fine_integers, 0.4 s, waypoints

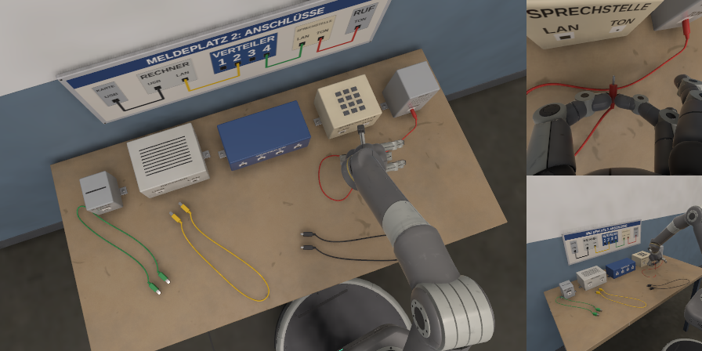R 606 -270 874, 21 -44 -87, -44 -84 32, 4, tips 0 -16 158, 30 99 174, 0 11 161, -30 100 174. Base. Camera 446 185 2025, 21 -12 -97, -46 -89 1
60561,-27040,87439,26457,-5601,4300,358,0,-1636,15826,3034,9874,17409,0,1052,16102,-3034,9961,17412,0,0,0

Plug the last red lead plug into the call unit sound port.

61525,-30678,87698,26031,-1624,5189,0,0,-137,14825,3034,9886,17499,0,-1449,14351,-3034,9798,17407,1,0,0
